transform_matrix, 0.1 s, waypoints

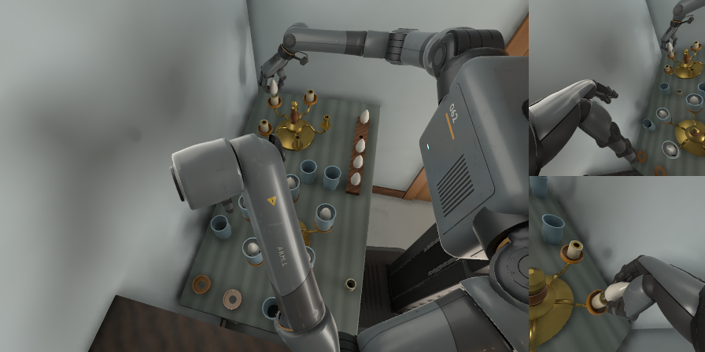R 506 -586 178, -1 -1 -100, 95 31 -1, 26, tips 17 26 123, 26 70 124, 6 67 123, -13 40 64. L 559 48 524, 0 -1 -100, -62 78 -1, 96, tips 17 13 122, 29 -106 123, 6 -107 125, -13 -40 67. Base. Camera 394 319 1018, 12 -51 -86, -99 -9 -8
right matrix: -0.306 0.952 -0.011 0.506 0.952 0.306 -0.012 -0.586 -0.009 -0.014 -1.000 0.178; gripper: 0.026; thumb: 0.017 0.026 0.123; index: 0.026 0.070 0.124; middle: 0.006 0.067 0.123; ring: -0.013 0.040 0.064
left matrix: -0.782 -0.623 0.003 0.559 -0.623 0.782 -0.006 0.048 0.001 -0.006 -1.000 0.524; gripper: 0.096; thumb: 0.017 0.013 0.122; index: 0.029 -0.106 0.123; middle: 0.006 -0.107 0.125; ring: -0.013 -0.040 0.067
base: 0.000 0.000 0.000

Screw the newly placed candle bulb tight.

right matrix: 0.090 0.996 -0.007 0.507 0.996 -0.090 -0.011 -0.585 -0.011 -0.006 -1.000 0.178; gripper: 0.011; thumb: 0.018 0.037 0.120; index: 0.025 0.061 0.122; middle: 0.006 0.063 0.122; ring: -0.013 0.040 0.061
left matrix: -0.790 -0.614 0.009 0.559 -0.614 0.790 -0.006 0.048 -0.003 -0.010 -1.000 0.524
